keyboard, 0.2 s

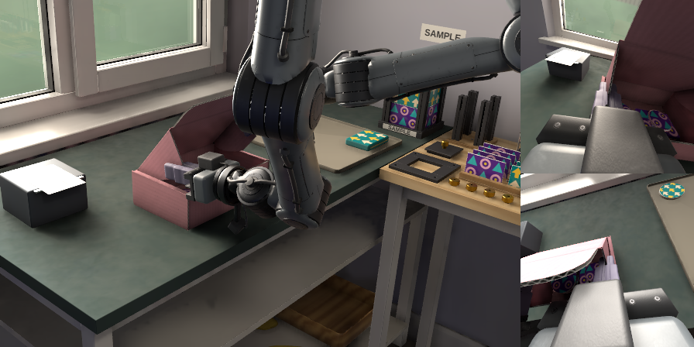R -3 444 1242, -61 60 52, 66 2 75, 2. L -138 477 1086, -78 10 62, 62 -3 79, 6. Base. Camera 1330, 2 40 92, 100 -4 0

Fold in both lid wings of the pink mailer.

R> z22 L> x6
